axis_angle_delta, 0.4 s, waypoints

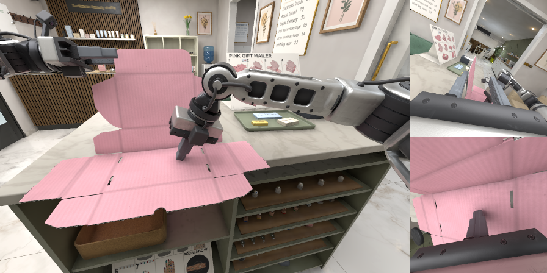R 474 -25 898, 22 40 -89, 11 -91 -39, 0. L 597 112 1125, 4 -100 0, -97 -4 23, 48. Base. Head -12 27. Camera 129 -18 1122, 87 -18 -45, -20 -98 0

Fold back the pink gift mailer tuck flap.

right position: 0.0 -0.1 -0.5; rotation: -0.91 0.40 -0.09 0.6; gripper: 0.0
left position: -2.4 0.2 0.3; rotation: 0.02 -0.97 -0.24 12.8; gripper: 0.0
base: 0.0 0.0 0.0
